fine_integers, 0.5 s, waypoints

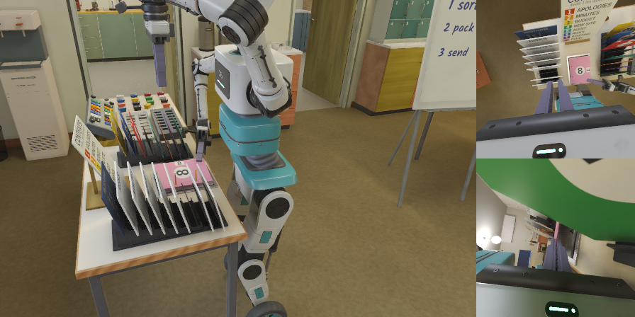R 217 -102 848, 27 94 -19, 3 -20 -98, 2. L 361 146 1267, 0 0 -100, 6 -100 0, 14. Base. Camera 425 1107 1540, -26 -83 -49, -96 29 3
21729,-10242,84832,-17590,1693,-2641,176,36104,14590,126696,-31357,-971,-44,1368,0,0,0

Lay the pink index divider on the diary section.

21679,-10167,84257,-18053,1708,-2724,37,36108,14590,126696,-31353,-963,-22,1368,-7,1,-1
